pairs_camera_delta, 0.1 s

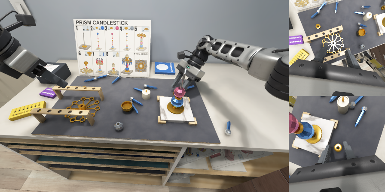R 155 -37 561, -45 78 44, -45 -62 65, 41. L -273 -50 369, 24 41 88, 82 39 -41, 58. Base. Head 3 44. Camera 410, 0 -72 -69

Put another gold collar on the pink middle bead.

R: position x=+0 y=+5 z=+6 rotation rx=+0.1 ry=+0.0 rz=+0.0 | L: position x=+0 y=+0 z=+0
